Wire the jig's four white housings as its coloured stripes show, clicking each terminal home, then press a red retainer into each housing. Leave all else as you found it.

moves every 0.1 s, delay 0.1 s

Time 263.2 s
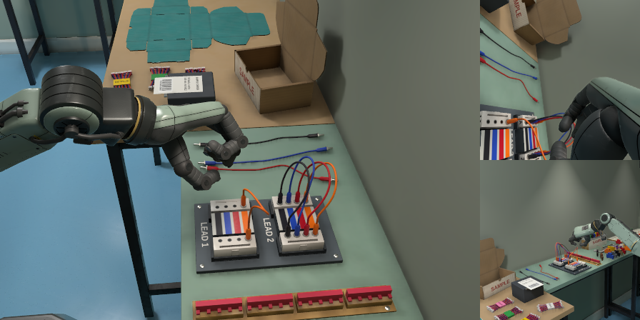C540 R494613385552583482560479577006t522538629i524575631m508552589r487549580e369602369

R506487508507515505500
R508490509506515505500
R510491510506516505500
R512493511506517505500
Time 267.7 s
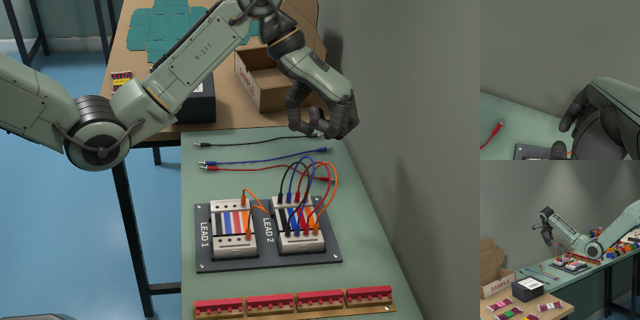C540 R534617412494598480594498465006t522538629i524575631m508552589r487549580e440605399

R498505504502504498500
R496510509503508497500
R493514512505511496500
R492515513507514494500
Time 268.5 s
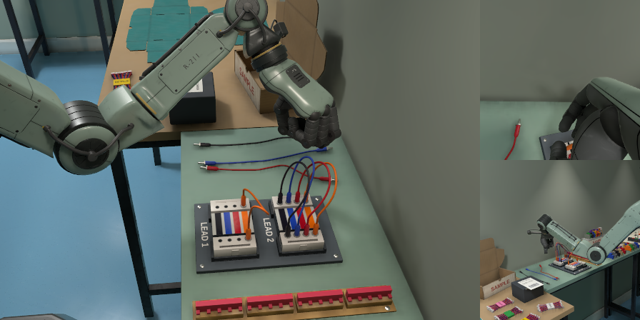C540 R529627421503600495578495437006t522538629i524575631m508552589r487549580e434609401

R495510504509514494500
R496510502507514494500
R498510502506515494500
R500509503505516494500
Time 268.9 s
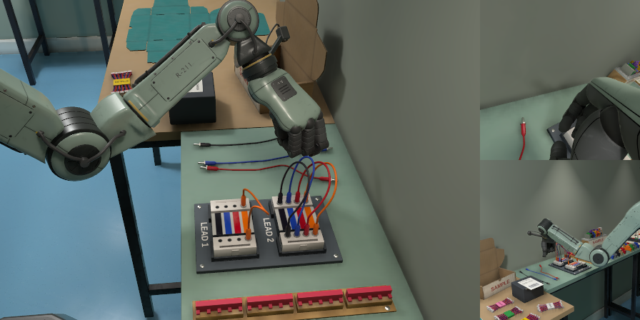C540 R527632423514599507559497419006t522538629i524575631m508552589r487549580e430612401

R502509502504516494500
R503509502503516494500
R505510503503517495500
R506510503502517495500
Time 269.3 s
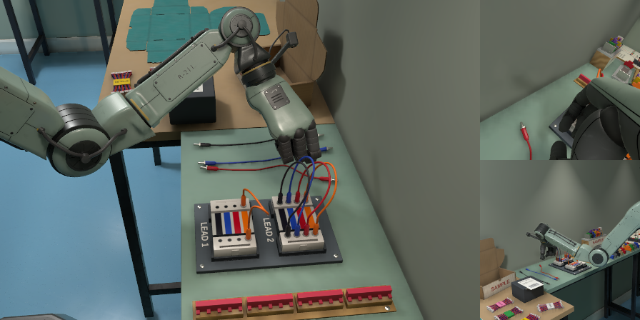C540 R529636424525597507536498407006t522538629i524575631m508552589r487549580e431610403

R506510503501517495500
R506510503501517495500
R507512502501517495500
R507513502501516495500
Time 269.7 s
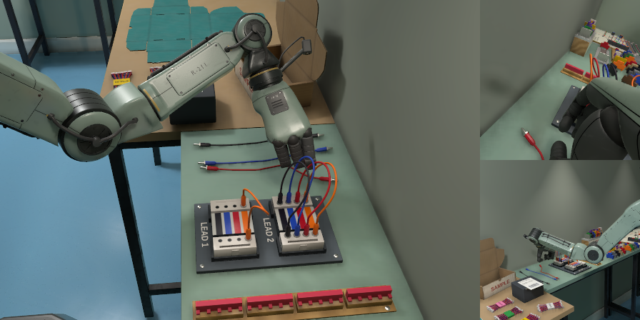C540 R532640425533594502513497401006t522538629i524575631m508552589r487549580e434606407

R506515502501516494500
R505516502501515495500
R503513501501510496500
R502508500501506498500
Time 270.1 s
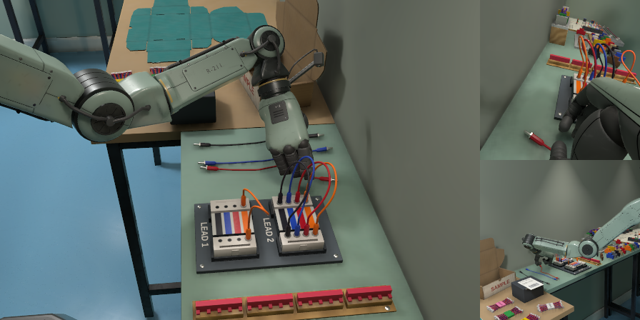C540 R535647425541591494488499401006t522538629i524575631m508552589r487549580e440599412

R501504500501503499500
hold
R499501500
hold
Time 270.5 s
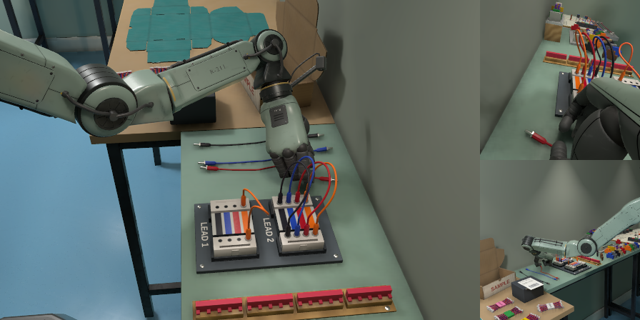C540 R535648425541591494486500401006t522538629i524575631m508552589r487549580e441598412

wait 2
R501500499
R504501499
R505501499
R505501499500499500500
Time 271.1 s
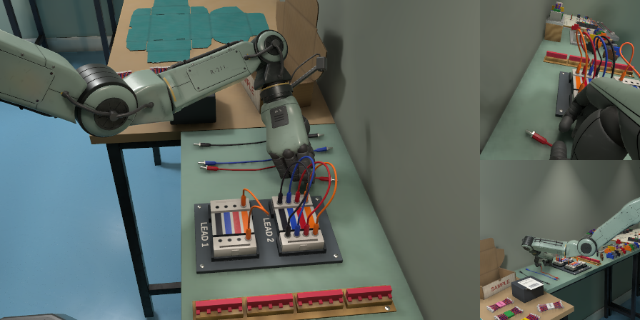C540 R536649425541591494486500401006t522538629i524575631m508552589r487549580e442597412

R505501499
R506501499
R506501499
R505501499
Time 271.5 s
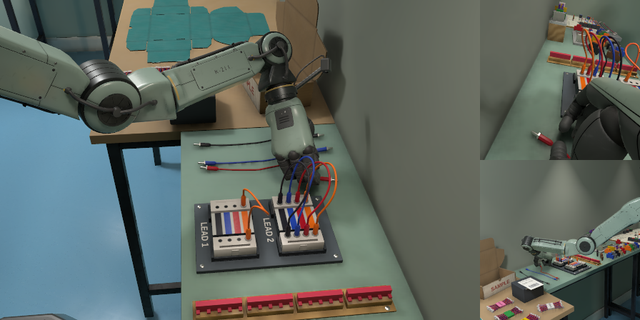C540 R538649425541591494487500401006t522538629i524575631m508552589r487549580e443595412

R505501499
R505501499500499500500
R505501499
R505501499
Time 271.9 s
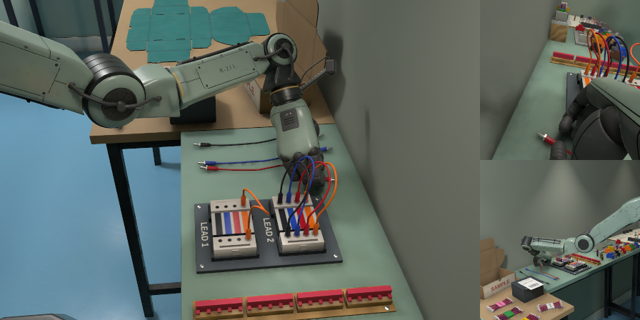C540 R541650425541591494487499401006t522538629i524575631m508552589r487549580e445593413

R506501499
R505502499
R503503500
R501505500
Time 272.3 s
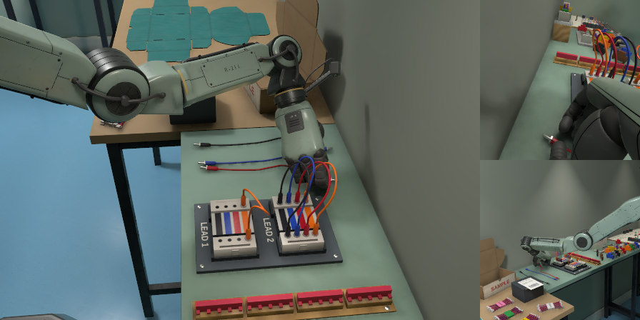C540 R543651424541591494487499401006t522538629i524575631m508552589r487549580e447591413

R500506500
R500505500
R500504500
R500504500
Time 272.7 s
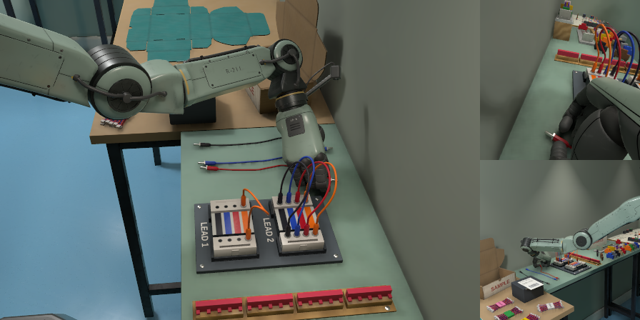C540 R544653424541591494487499401006t522538629i524575631m508552589r487549580e448590413

R500503500
R500503500
R500504500
R500500500
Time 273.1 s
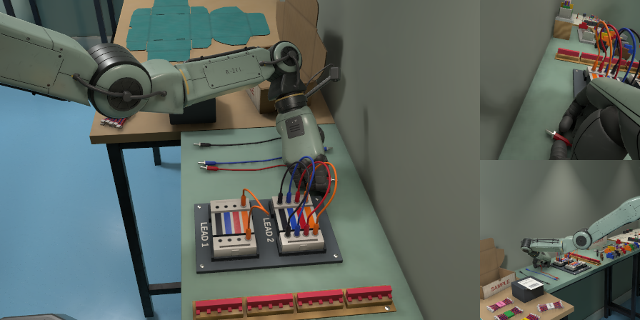C540 R544654424542591495487500401005t522539628i524575631m508552589r487549580e448589414

Rt500499501
Rt500499501
hold
hold
hold
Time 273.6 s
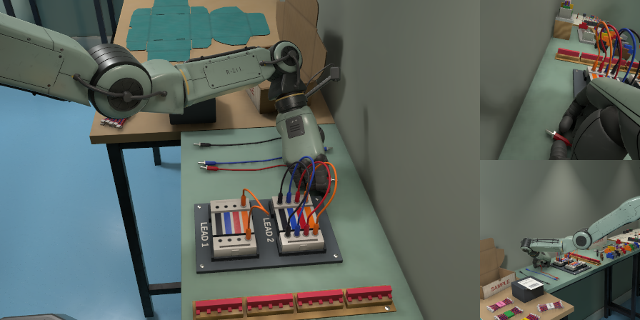C540 R544653424541591494488500401006t522538629i524575631m508552589r487549580e448589413

Rt500503500i501496500
Rt500504500i501495500
Ri501495500
Rt499503500i500495500
Rt499503500i500495500
